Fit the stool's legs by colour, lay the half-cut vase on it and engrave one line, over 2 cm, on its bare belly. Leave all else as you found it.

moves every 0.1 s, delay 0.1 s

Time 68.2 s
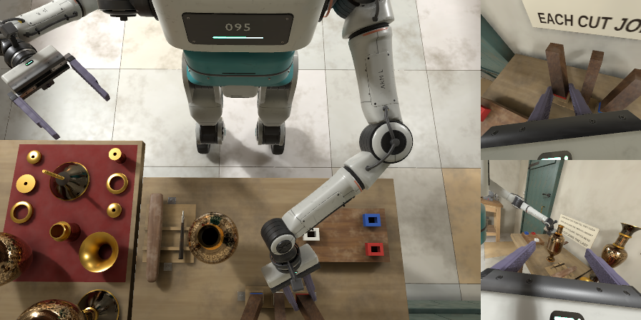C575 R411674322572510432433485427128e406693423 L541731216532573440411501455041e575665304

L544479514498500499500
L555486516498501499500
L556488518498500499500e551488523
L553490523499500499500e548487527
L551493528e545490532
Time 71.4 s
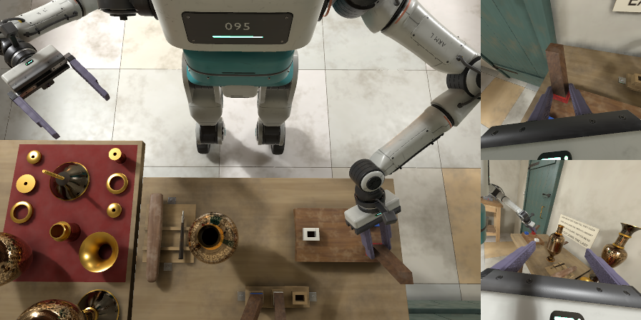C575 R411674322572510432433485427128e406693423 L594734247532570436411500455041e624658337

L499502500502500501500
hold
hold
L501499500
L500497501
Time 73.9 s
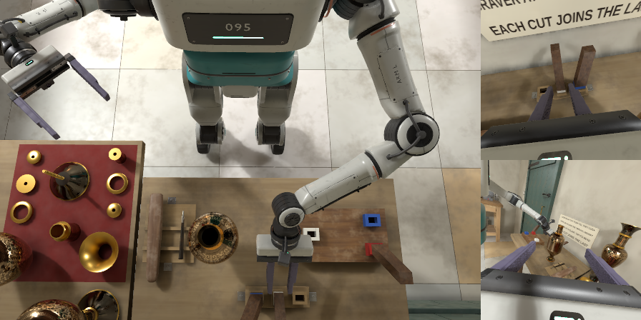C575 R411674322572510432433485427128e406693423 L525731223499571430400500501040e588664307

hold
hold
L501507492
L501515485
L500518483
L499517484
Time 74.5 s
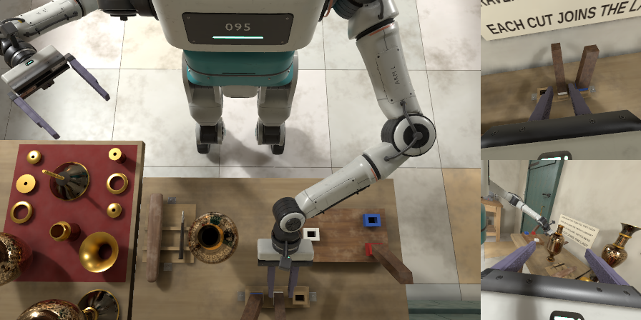C575 R411674322572510432433485427128e406693423 L525735219499571430400500501040e584666307

L500515486
L500512488
L500507493
L500502498500500500460
hold
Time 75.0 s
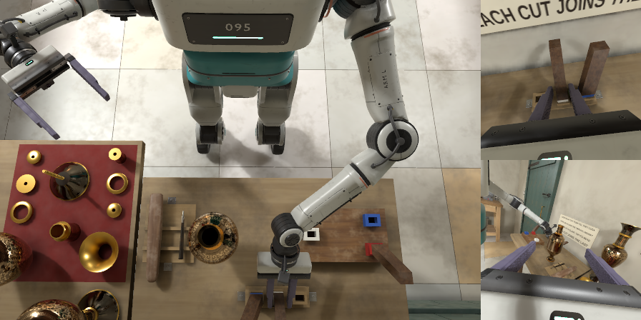C575 R411674322572510432433485427128e406693423 L526741212499571430400500501040e580668306

hold
hold
hold
hold
hold
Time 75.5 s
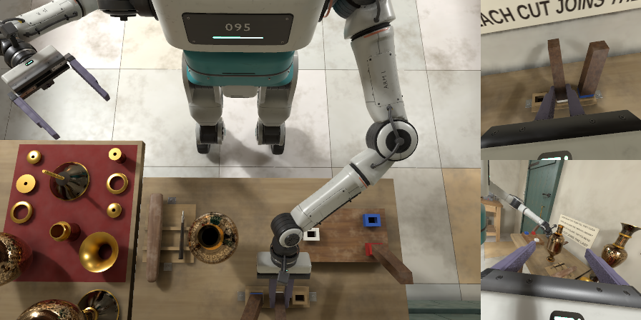C575 R411674322572510432433485427128e406693423 L525741213499571430400500501026e580668306

hold
L500488500
L501477502e509485497
L504469509503503500500
L510471519507506499500
L524490529515512498500
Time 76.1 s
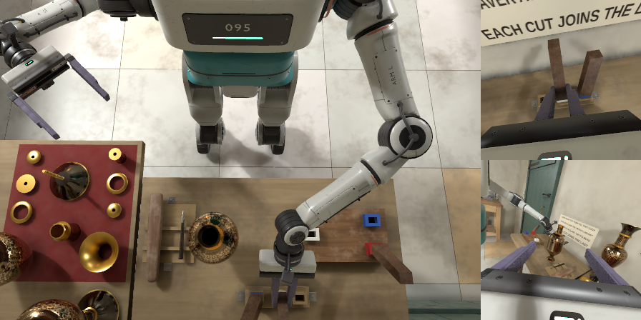C575 R411674322572510432433485427128e405693423 L527730217497575433400500505025e587660306

L535510535521518498500
L532511532519524499500
L521501526513529499500
L508489517506531500500
L499482511502532501500
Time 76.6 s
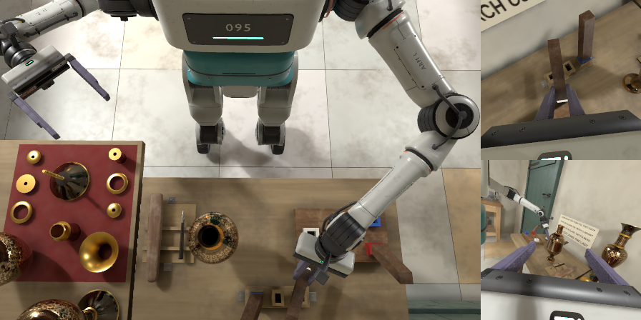C575 R411674322572510432433485427128e405693423 L540731232476589462413497549025e604653313

L496480509499532502500
L496480510498532504500
L500482516496532506500
L503486523495531508500
L508491531495529511500
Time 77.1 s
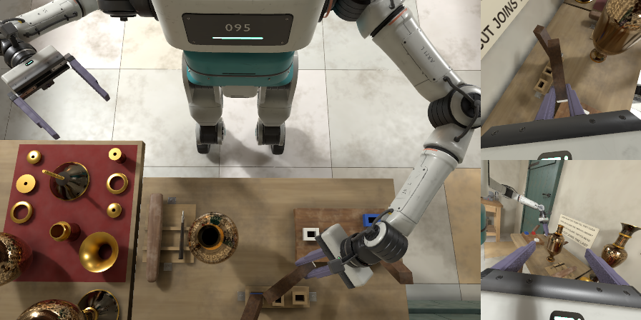C575 R411674322572510432433485427128e405693423 L540721240450584480456496590025e610654318

L511495538494528514500
L514501542494527515500
L514507540494525515500
L509517525497516509500
L503523509499506503500
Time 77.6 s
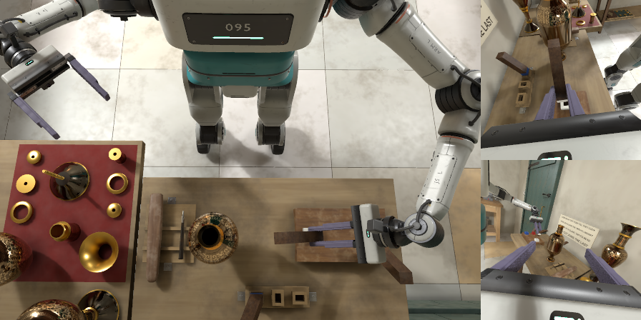C575 R411674322572510432433485427128e405693423 L546723259427568500500500600025e618662329

L499517502
hold
hold
hold
hold
L500504499
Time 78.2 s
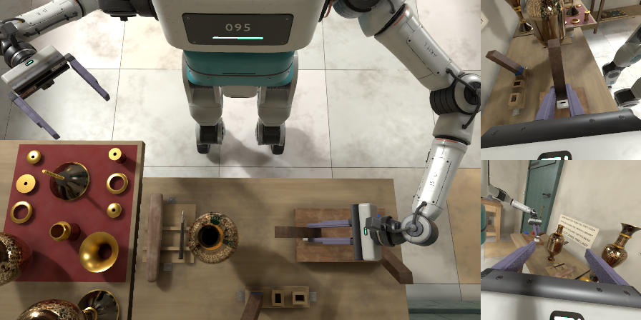C575 R411674322572510432433485427128e405693423 L546727259427568500501500600025e617664329

L500508499499501499500
L500511499
L501512500
L500512500
L500513500
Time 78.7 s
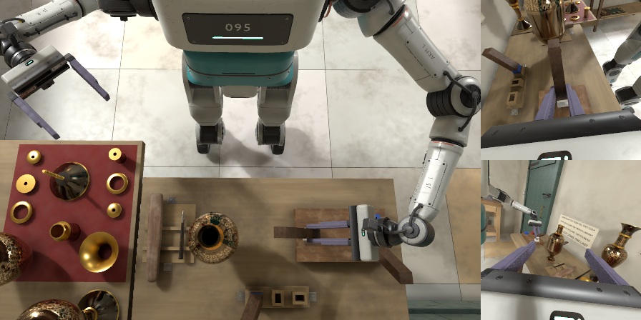C575 R411674322572510432433485427128e405693423 L546731259428569501502501600026e615666328

L500511500
L501509500
L501512500
L501513500
L501513500
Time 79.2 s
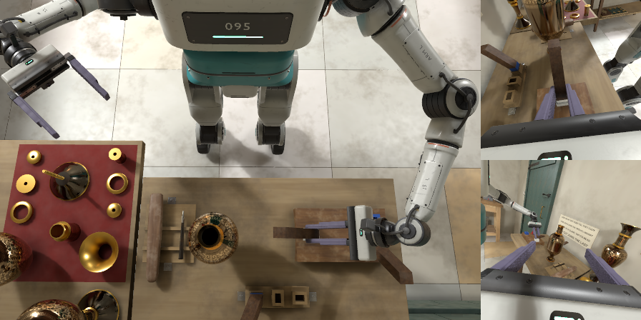C575 R411674322572510432433485427128e406693423 L546734259427568501502501600026e614668328

hold
hold
L501507500
L501503500500500498531
L501501500
hold
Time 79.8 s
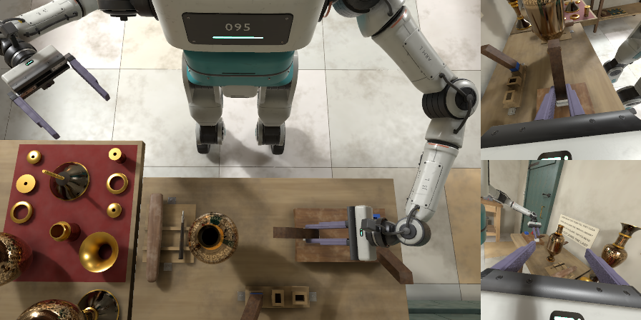C575 R411674322572510432433485427128e405693423 L546735259427568501502501600026e614668328

hold
hold
hold
L500498500
L505485500
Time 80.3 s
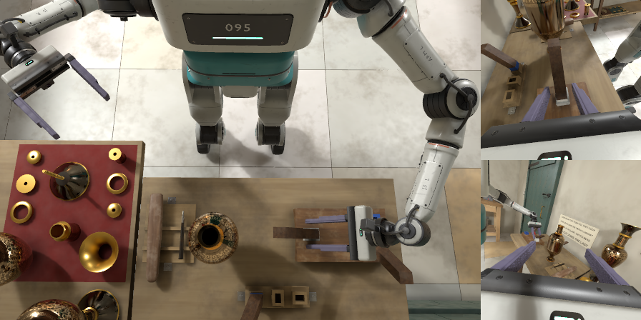C575 R411674322572510432433485427128e405693423 L546735259428569501502501600057e614667328

L509471498502499500500e508483502
L507464488510495499500
L500466476517490498503
L485474465518484494500
L473483458513480489500
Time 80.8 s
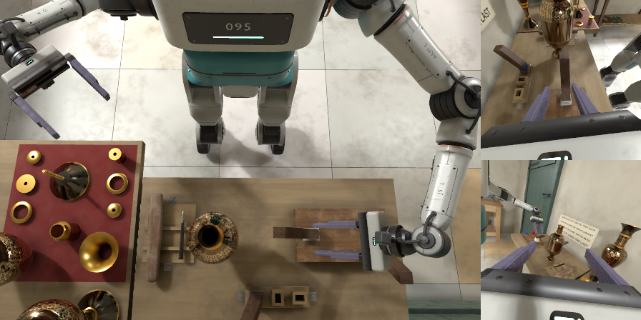C575 R411674322572510432433485427128e406693423 L548719252429570504490484598057e609659319

L463489455502479484500
L458492455493478480500
L456493458490478479500
L458495461490477480500
L463502471494474486500
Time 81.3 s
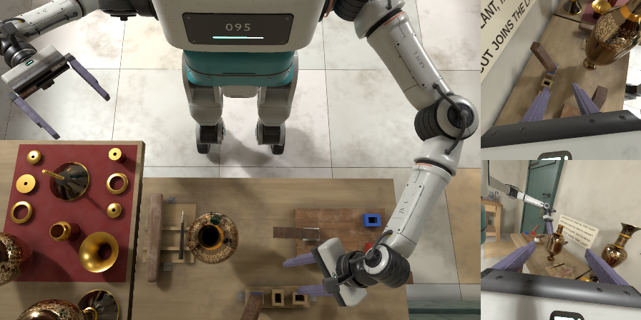C575 R411674322572510432433485427128e406693423 L527714228458588479448496585060e591646305

L469509481499471493500
L476519490503470498500
L481526495504472501500
L489530497502482502500
L495528497
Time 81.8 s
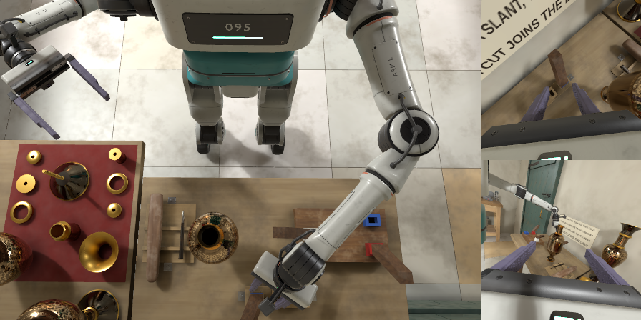C575 R411674322572510432433485427128e406693423 L513722220482592466413501549060e573647299

L499517498500499500500
L499505499
hold
hold
hold
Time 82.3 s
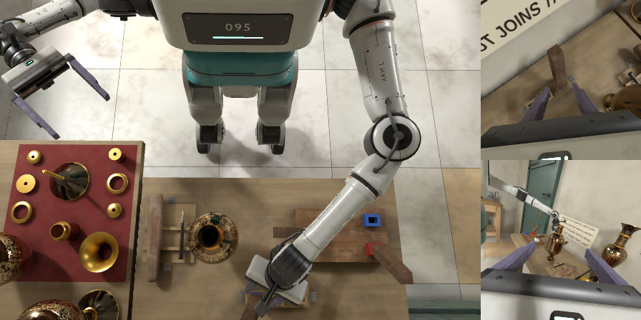C575 R411674322572510432433485427128e406693423 L512728220482592466412500547060e571650299

L498510497500500501500
L496520493
L495524492500500501500
L496522492
L496519493
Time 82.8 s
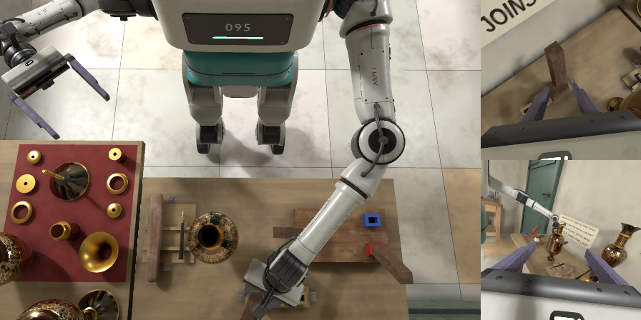C575 R411674322572510432433485427128e406693423 L510738217481592466412499547060e564656300

L496516494
L498509497
L499502499500500500460
L501500499500500500460
L500500500500500500460
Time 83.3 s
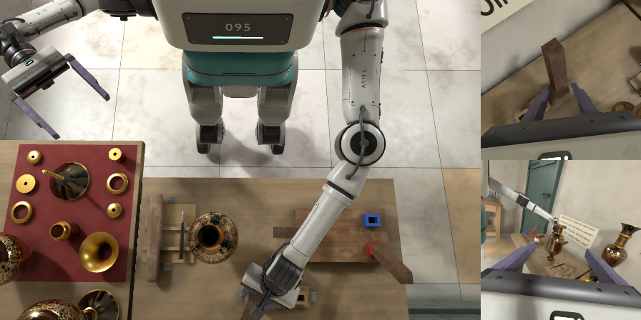C575 R411674322572510432433485427128e406693423 L510742215481592466412499547060e559659300

hold
L500500500500500500460
L500500500500500500490
L500500500500500500490
L500500500500500500490
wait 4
L500489500
L499476501499500501500
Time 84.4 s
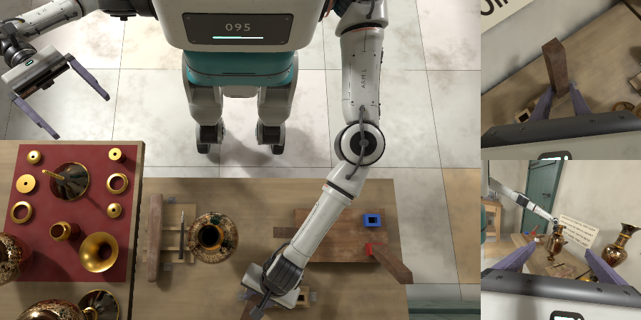C575 R411674322572510432433485427128e406693423 L509742215481592466412499547041e560658300

L495463503499500503500
L489456505499500507500
L478454500498499517500
L469457494497498526500
L465458490496497531500
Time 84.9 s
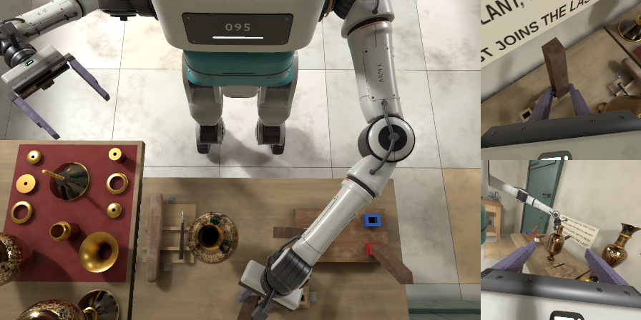C575 R411674322572510432433485427128e406693423 L502720216465586463413484546041e572651300

L465457489495497532500
L466456489494497532500
L468456490494497532500
L473458489493495531500
L480459489492492529500
